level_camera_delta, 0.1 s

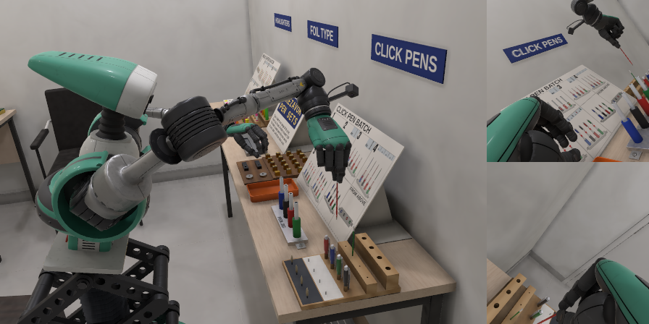R 176 404 815, 3 99 -10, 25 -10 -96, 0, tips 15 37 124, 17 51 125, 6 44 69, -10 41 62, -22 40 56. L 7 507 1245, 51 74 -44, -63 67 39, 8, tips 15 -35 125, 21 -58 125, 4 -59 126, -12 -59 122, -28 -61 110. Base. Camera 1446, -3 40 92, 100 8 0

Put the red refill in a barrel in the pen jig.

R476500548500495500501t500505498i500496499m500500500r500500500l500500500 L500500500t500500500i500501501m500500500r500500500l500500500 B500500500
